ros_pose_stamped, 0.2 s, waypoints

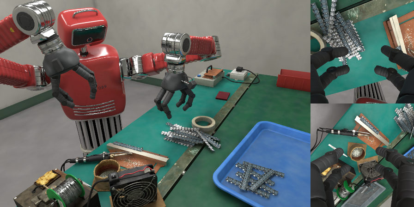R 549 26 263, -2 29 -96, -3 96 29, 57, tips 18 -41 147, 18 32 147, -18 32 147, -18 -32 147. L 503 323 143, 3 -3 -100, 42 -91 4, 54, tips 18 40 142, 18 -30 131, -18 -30 131, -18 30 131. Camera 1190 141 538, -88 14 -45, 19 98 -5
right_pose: {position: {x: 0.5492, y: 0.0260, z: 0.2628}, orientation: {x: 0.014, y: -0.989, z: -0.146, w: 0.006}}
right_gripper: {position: 0.0569}
right_thumb: {thumb_x: 0.0184, thumb_y: -0.0408, thumb_z: 0.1470}
right_index: {index_x: 0.0184, index_y: 0.0321, index_z: 0.1471}
right_middle: {middle_x: -0.0184, middle_y: 0.0321, middle_z: 0.1471}
right_ring: {ring_x: -0.0184, ring_y: -0.0321, ring_z: 0.1471}
left_pose: {position: {x: 0.5032, y: 0.3233, z: 0.1429}, orientation: {x: 0.976, y: 0.215, z: 0.010, w: 0.019}}
left_gripper: {position: 0.0539}
left_thumb: {thumb_x: 0.0184, thumb_y: 0.0396, thumb_z: 0.1416}
left_index: {index_x: 0.0184, index_y: -0.0303, index_z: 0.1315}
left_middle: {middle_x: -0.0184, middle_y: -0.0303, middle_z: 0.1315}
left_ring: {ring_x: -0.0184, ring_y: 0.0303, ring_z: 0.1315}

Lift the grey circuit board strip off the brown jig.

right_pose: {position: {x: 0.5511, y: 0.0332, z: 0.2560}, orientation: {x: 0.023, y: -0.976, z: -0.214, w: 0.009}}
right_gripper: {position: 0.0278}
right_thumb: {thumb_x: 0.0184, thumb_y: -0.0242, thumb_z: 0.1466}
right_index: {index_x: 0.0184, index_y: 0.0187, index_z: 0.1471}
right_middle: {middle_x: -0.0184, middle_y: 0.0187, middle_z: 0.1471}
right_ring: {ring_x: -0.0184, ring_y: -0.0187, ring_z: 0.1471}
left_pose: {position: {x: 0.5076, y: 0.2635, z: 0.1256}, orientation: {x: 0.951, y: 0.307, z: 0.016, w: 0.029}}
left_gripper: {position: 0.0310}
left_thumb: {thumb_x: 0.0184, thumb_y: 0.0254, thumb_z: 0.1306}
left_index: {index_x: 0.0184, index_y: -0.0209, index_z: 0.1309}
left_middle: {middle_x: -0.0184, middle_y: -0.0209, middle_z: 0.1309}
left_ring: {ring_x: -0.0184, ring_y: 0.0209, ring_z: 0.1309}
